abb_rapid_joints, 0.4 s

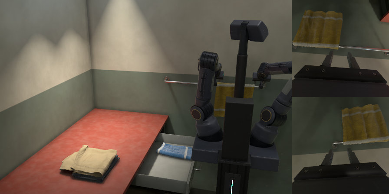R joints -39 -6 -7 123 -71 39 70, 452 -149 1231, 82 0 -57, 0 100 0, 46. L joints -121 29 -111 123 -5 18 14, 451 149 1227, 81 0 -59, 0 100 0, 46. Torso joints 582. Base. Camera -1594 63 1768, 91 27 -32, 28 -96 -2
T_ROB_R: MoveAbsJ [-38.6,-5.8,-6.9,122.7,-71.1,39.5,69.9], vmax, fine, tool0;
T_ROB_R: g_MoveTo 46.0;
T_ROB_L: MoveAbsJ [-121.0,28.9,-110.9,122.7,-4.5,17.8,14.0], vmax, fine, tool0;
T_ROB_L: g_MoveTo 45.8;
Set_torso [582.4];
Set_base [0.0,0.0,0.0];

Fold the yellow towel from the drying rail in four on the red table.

T_ROB_R: g_MoveTo 46.5;
T_ROB_L: MoveAbsJ [-118.5,22.8,-111.5,120.0,-6.3,26.8,10.1], vmax, fine, tool0;
